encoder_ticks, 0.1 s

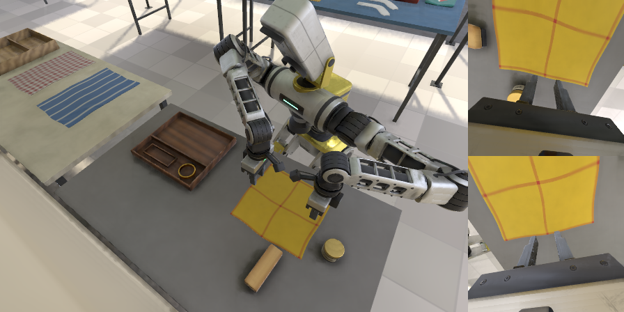R joints 133 -12 -117 81 -38 69 -35, 363 114 83, 0 0 -100, 96 29 0, 34. L joints 146 80 -126 129 -71 100 -26, 303 317 83, 0 0 -100, -96 -28 0, 34. Torso joints 234. Base. Camera 694 479 771, -36 -54 -76, -80 60 -4
3564,1914,711,2971,1613,2837,1651,34,3705,2954,614,3511,1240,3181,1752,34,234,0,0,2048

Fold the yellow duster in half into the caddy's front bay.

3542,1909,694,2995,1593,2798,1665,34,3670,2975,599,3535,1194,3151,1754,34,234,0,0,2048
